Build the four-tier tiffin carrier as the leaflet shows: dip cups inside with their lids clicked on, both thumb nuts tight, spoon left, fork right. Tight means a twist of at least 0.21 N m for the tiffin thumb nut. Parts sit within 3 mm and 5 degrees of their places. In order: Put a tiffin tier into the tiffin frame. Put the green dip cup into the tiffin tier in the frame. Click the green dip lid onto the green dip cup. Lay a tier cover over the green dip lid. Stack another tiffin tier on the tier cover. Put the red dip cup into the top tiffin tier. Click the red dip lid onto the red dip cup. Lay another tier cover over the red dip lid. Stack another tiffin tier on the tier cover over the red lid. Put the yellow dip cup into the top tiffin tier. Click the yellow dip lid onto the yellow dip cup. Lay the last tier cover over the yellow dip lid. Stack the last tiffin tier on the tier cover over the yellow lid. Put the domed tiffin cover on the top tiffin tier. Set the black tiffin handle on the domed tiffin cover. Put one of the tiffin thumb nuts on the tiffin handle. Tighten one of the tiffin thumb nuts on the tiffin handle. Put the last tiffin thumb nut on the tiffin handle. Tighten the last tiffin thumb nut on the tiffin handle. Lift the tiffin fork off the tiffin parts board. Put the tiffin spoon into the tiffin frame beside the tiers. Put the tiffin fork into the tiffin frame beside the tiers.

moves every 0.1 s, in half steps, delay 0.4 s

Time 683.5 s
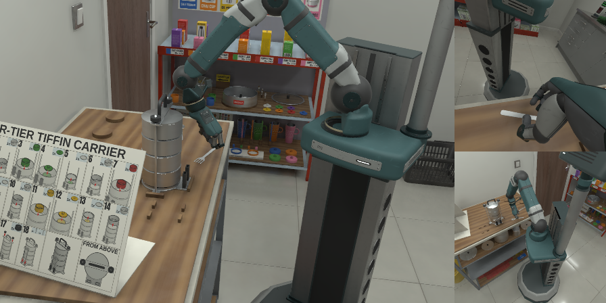C527 R492667600499592539572527436014t517526606i517567608m507544574e531548585

R497506495484482490500
hold
hold
hold
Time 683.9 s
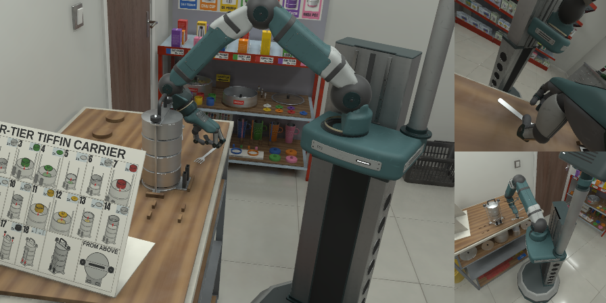C527 R490670598508599513593498464014t517526606i517567608m507544574e523558586

hold
hold
R500500500
hold
hold
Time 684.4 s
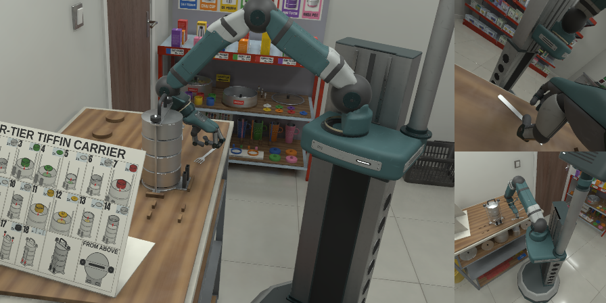C527 R490671597510599509595494469014t517526606i517567608m507544574e521561587

R500520498
R501540496
R500542498
R498530500
R500516500500500500500
hold
Rt500503501i501495500
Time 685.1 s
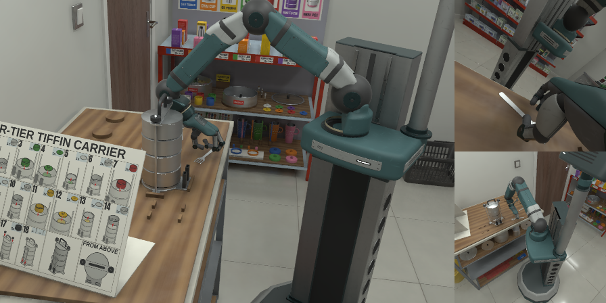C527 R490675597510599509595494469014t517526606i517567608m507544574e519563587

hold
Ri501495500
Rt500503501i500495500
Rt500503501i500495500
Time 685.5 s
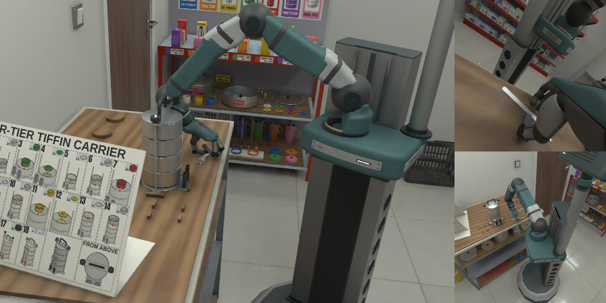C527 R490678597509599509595494469014t518527605i517567608m507544574e518565587

Rt500499501i501495500
Rt500497501i501495499
Ri501495500
Ri500495500
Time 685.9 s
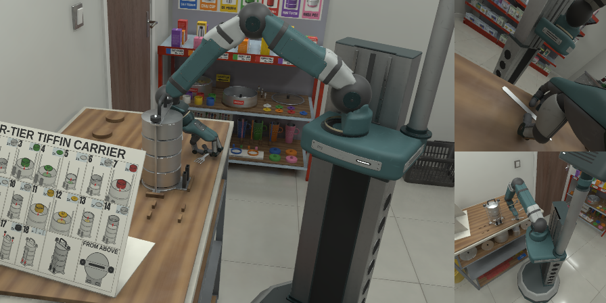C527 R490678597509599509595494469008t518529605i518561608m507544574e518565587

Ri500498500
Rt500502501i500499499m500500499
Rt500504500i500498498m500500497
Rt500503501
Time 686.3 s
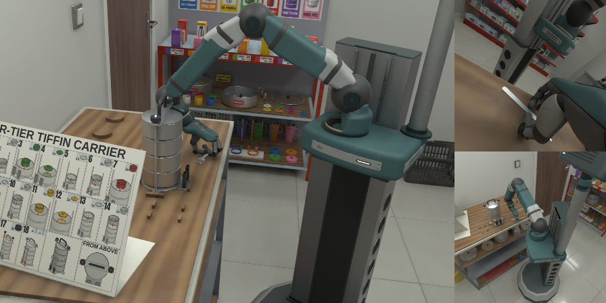C527 R490678597509599509595494469006t518529604i519555608m507544574e518565587

Rt500502501i500498499m500500497
Ri501497499m500500497
Rt500502500m500500497
Rm500500497
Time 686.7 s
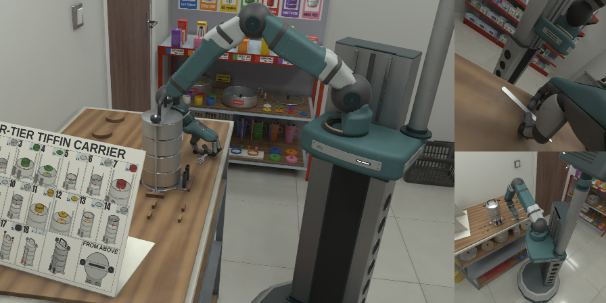C527 R490678597509599509595494469003t518530604i519553607m507544573e518565587

R502502500m500500497
R502494500
R502484500i500496498m500500497
R500474500i500496498m500501498
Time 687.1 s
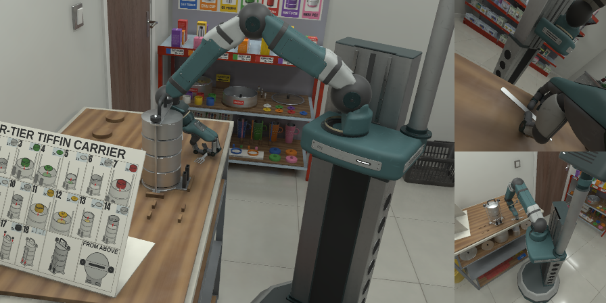C527 R490678597509599509595494469001t518532605i519553607m507544569e518565587

R500476500t500500499i500497499m500501500
Rm500500502
hold
Rt500501500
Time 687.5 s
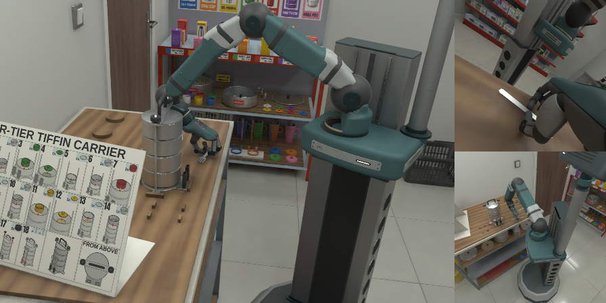C527 R490676597510599509595493469001t518533606i519553608m507544565e519563587

hold
hold
hold
hold
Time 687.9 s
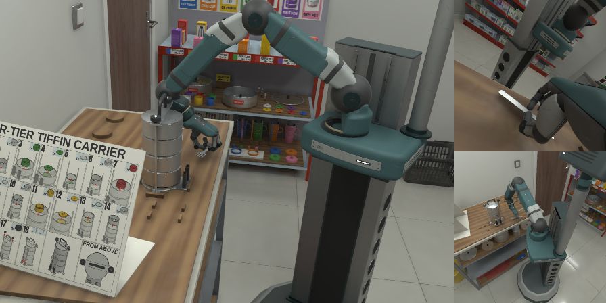C527 R490674597510599509595493469001t518532605i519553608m507544567e520563587

Rm500500501
R500498500t500502499i501497498
R500492500i501496498m499500500
R500486500t500503498m500500499
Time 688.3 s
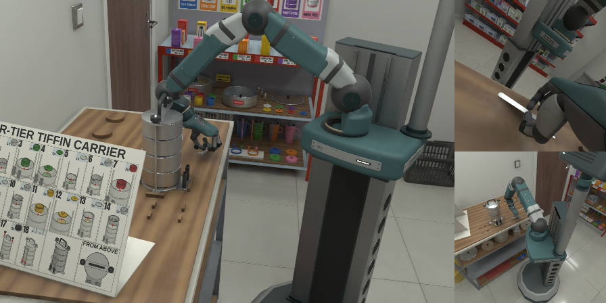C527 R490674597510599509595493469001t518532606i519552608m507544567e520563587

R500482500
R500482500t500502498
hold
hold
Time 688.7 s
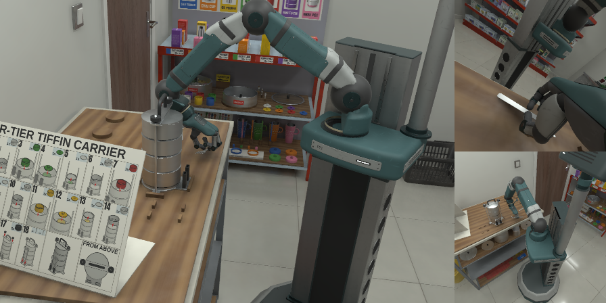C527 R490673597510599509595493469001t518532607i520552608m506544567e520562586

hold
hold
hold
hold
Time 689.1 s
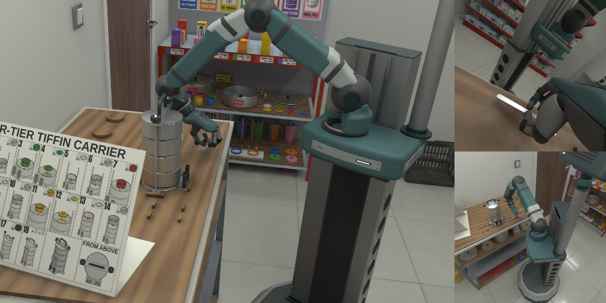C527 R490670597510599509595493469000t518533606i520553609m507544567e521560586

hold
R503480505506508510500
R505464513514516519500
R511458527523530536500i500495497
R513464535529542545500
R512468541530550549500m500500499
R511472545528554551500t500503498
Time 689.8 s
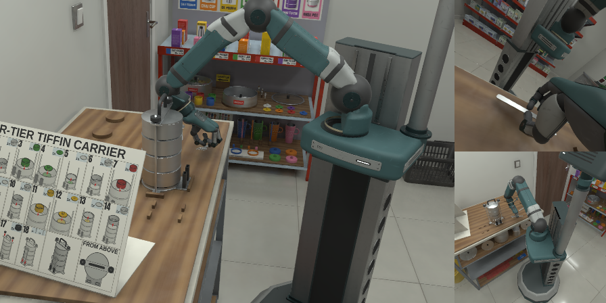C527 R490668598506599512594498466000t518533606i520553609m507544567e525555586

R508476549526556553500i501494496m500501498
R508478549523556554500t500504498i502493496m500501498
R506478550519558553500t500505497i502492495m500501498
R505478552515558554500
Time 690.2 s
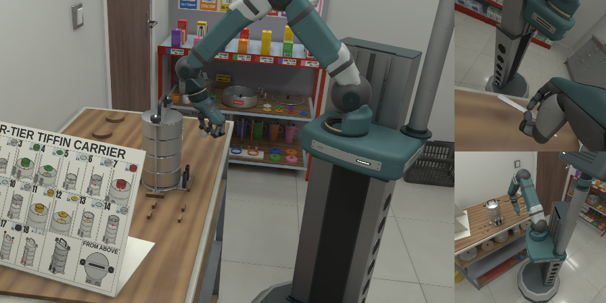C527 R491661606482593533574535443000t518533606i519553609m507544566e542540587

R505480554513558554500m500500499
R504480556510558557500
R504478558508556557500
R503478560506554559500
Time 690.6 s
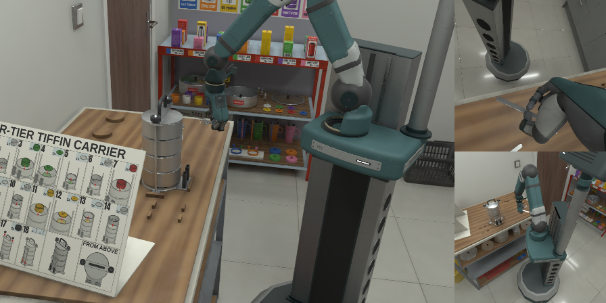C527 R492656616469578555534563430000t518534607i521552609m507545564e553533587

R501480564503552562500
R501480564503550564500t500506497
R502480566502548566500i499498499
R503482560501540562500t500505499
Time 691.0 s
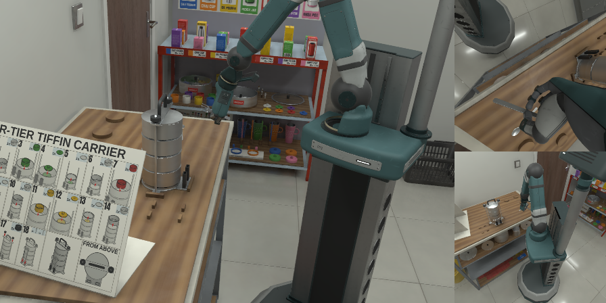C527 R493651630469559575470569434000t518534607i522552609m507545563e564529587

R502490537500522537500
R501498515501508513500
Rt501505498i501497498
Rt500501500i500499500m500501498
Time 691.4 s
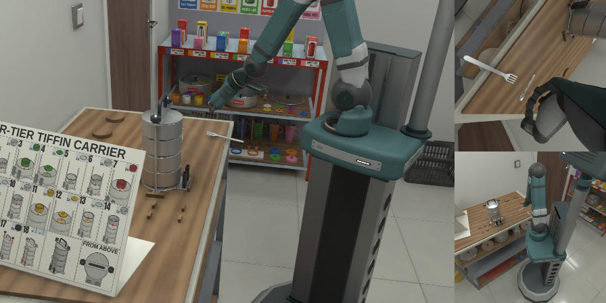C527 R493646643475545586423544454000t518537605i520548606m507545563e563530591

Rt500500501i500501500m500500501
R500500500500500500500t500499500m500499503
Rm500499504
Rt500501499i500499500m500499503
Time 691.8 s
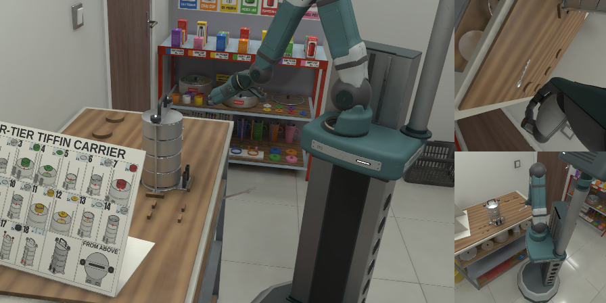C527 R494645646476542587416536459000t518538605i520548606m507545563e563530592

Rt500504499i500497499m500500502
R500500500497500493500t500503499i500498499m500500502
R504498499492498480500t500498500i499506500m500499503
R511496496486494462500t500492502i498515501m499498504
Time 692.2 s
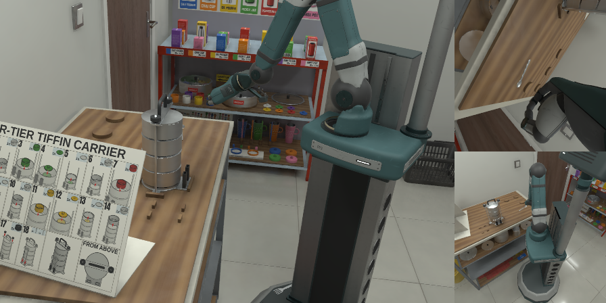C527 R494645646476542587416536459000t518536606i520550607m507544566e563530592

R517494496479490444500t500490502i498517501m499499504
R524492495471486434500t500491502m500499503
R526492495466484429500m500500502
R526494495467486436500t500497499m500501503
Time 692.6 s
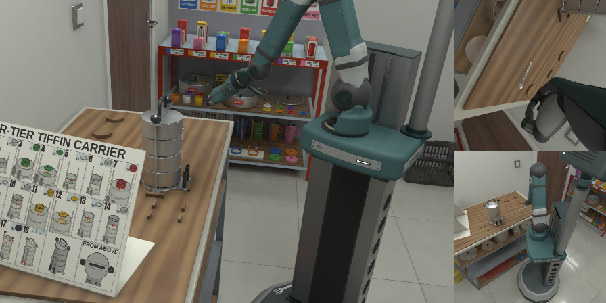C527 R494645646479548585420542457000t517537605i519552607m507543568e564530591

R521496498471488447500
R515498499479492465500
R508500500489496483500
hold
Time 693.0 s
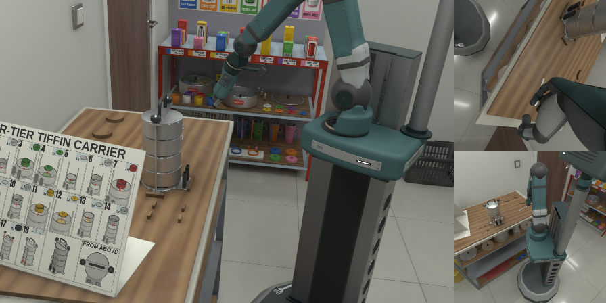C527 R501644644500571571454562437013t518527607i517567608m506542573e566529590

hold
hold
hold
hold
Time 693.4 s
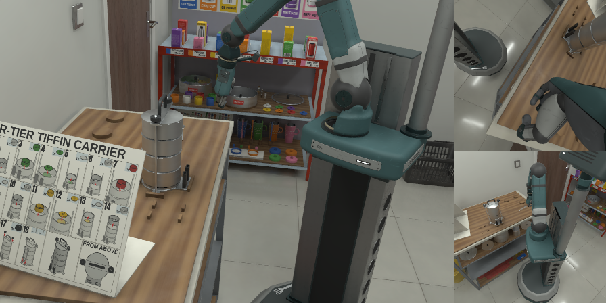C527 R503644643509576564466563430014t518526606i517567608m506543574e562531593

hold
B497500500
B487500500
B473500500
B459500500
B447500500
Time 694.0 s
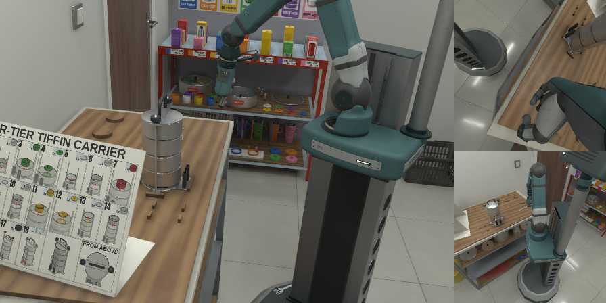C527 R503644643509576564466563430014t518526606i517567608m506543574e562531593

B440500500
B438500500
B441500500
B447500500
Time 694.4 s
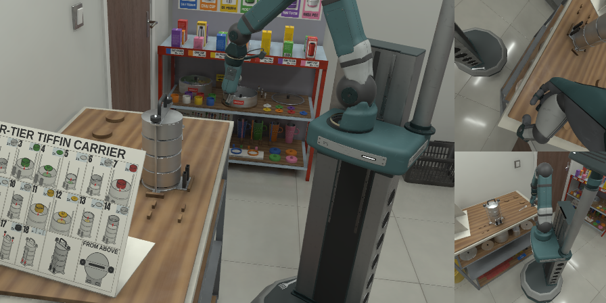C527 R510644654509576564466563430014t518526606i517567608m506543574e568531601

B457500500
B471500500
B486500500
B497500494
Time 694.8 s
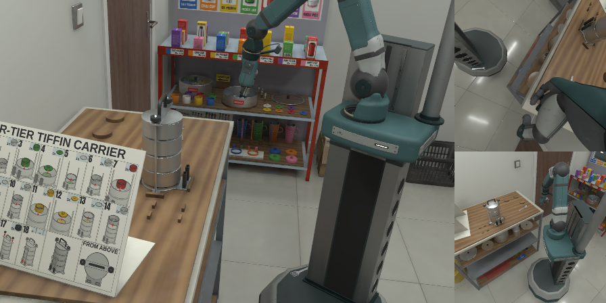C527 R525644674509576564466563430014t518526606i517567608m506543574e583531621

R497500497 B501500481
B501500465
R501500504 B500500450
B500500439
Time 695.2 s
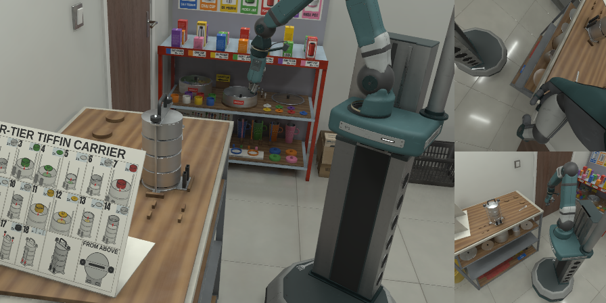C527 R531644682509576564466563430014t518526606i517567608m506543574e590531631

B500500430
R502500500 B500500425
B500500423
B500500425
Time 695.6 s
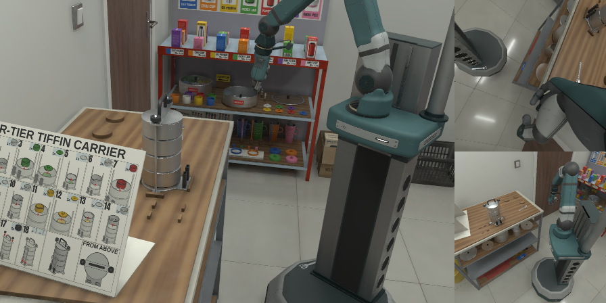C527 R538644692516576563459563434014t518526606i517567608m506543574e591531635

B500500429
B500500437
B500500448
R498498500 B500500461
